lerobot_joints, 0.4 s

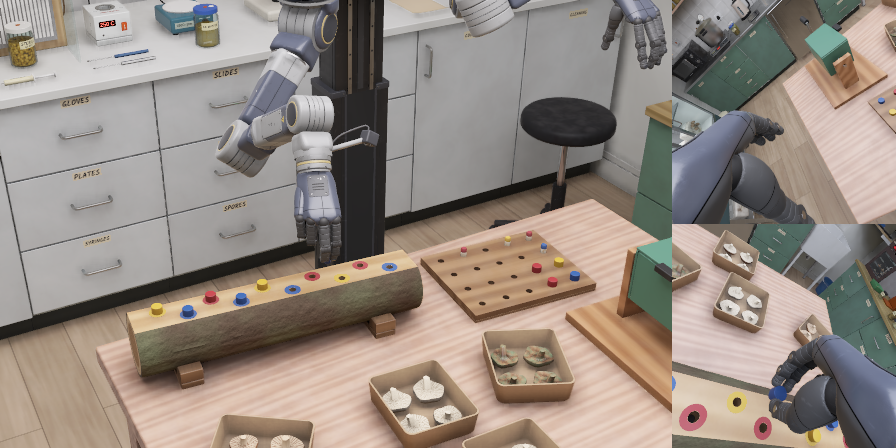R joints 57 53 -48 88 30 -86 20, 557 -414 1041, 0 0 -100, 94 -35 0, 13, tips 14 32 124, 23 58 125, 6 60 126, -10 41 59, -22 41 53. L joints -29 104 62 104 -74 -104 -71, 458 319 1237, 0 0 -100, -100 0 0, 96, tips 15 12 123, 21 -106 124, 4 -106 125, -13 -107 122, -28 -104 102. Torso joints 654. Base. Camera 1801 -1053 1915, -76 40 -51, 47 88 -1
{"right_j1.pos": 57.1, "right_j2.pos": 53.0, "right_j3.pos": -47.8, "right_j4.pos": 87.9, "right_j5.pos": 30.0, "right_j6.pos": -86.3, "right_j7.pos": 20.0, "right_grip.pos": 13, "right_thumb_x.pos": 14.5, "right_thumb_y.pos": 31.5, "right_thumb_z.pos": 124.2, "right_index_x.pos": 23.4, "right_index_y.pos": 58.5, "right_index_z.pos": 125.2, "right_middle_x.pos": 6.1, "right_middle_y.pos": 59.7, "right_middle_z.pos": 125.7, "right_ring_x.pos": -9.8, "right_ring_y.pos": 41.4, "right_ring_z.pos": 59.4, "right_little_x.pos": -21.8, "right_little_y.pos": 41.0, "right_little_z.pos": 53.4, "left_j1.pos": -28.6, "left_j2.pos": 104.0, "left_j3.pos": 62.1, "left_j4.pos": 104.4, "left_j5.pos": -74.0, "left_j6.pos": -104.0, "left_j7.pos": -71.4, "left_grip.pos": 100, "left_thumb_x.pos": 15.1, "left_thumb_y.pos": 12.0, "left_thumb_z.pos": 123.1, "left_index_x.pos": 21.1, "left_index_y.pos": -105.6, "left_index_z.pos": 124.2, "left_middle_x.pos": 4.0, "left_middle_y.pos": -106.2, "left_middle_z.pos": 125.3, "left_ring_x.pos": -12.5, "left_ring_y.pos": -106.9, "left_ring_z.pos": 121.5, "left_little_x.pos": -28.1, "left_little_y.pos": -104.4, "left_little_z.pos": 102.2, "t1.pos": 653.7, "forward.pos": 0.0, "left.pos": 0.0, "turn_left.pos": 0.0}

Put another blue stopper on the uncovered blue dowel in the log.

{"right_j1.pos": 62.2, "right_j2.pos": 54.4, "right_j3.pos": -45.6, "right_j4.pos": 83.1, "right_j5.pos": 32.8, "right_j6.pos": -83.5, "right_j7.pos": 12.8, "right_grip.pos": 0, "right_thumb_x.pos": 14.8, "right_thumb_y.pos": 35.8, "right_thumb_z.pos": 123.2, "right_index_x.pos": 22.9, "right_index_y.pos": 56.1, "right_index_z.pos": 124.4, "right_middle_x.pos": 6.8, "right_middle_y.pos": 57.5, "right_middle_z.pos": 124.7, "right_ring_x.pos": -9.9, "right_ring_y.pos": 41.4, "right_ring_z.pos": 59.5, "right_little_x.pos": -21.6, "right_little_y.pos": 41.0, "right_little_z.pos": 53.4, "left_j1.pos": -28.6, "left_j2.pos": 104.1, "left_j3.pos": 62.1, "left_j4.pos": 104.4, "left_j5.pos": -74.0, "left_j6.pos": -103.9, "left_j7.pos": -71.4, "left_grip.pos": 100, "left_thumb_x.pos": 15.1, "left_thumb_y.pos": 12.0, "left_thumb_z.pos": 123.1, "left_index_x.pos": 21.1, "left_index_y.pos": -105.6, "left_index_z.pos": 124.2, "left_middle_x.pos": 4.0, "left_middle_y.pos": -106.2, "left_middle_z.pos": 125.3, "left_ring_x.pos": -12.5, "left_ring_y.pos": -106.9, "left_ring_z.pos": 121.5, "left_little_x.pos": -28.1, "left_little_y.pos": -104.4, "left_little_z.pos": 102.2, "t1.pos": 653.6, "forward.pos": 0.0, "left.pos": 0.0, "turn_left.pos": 0.0}
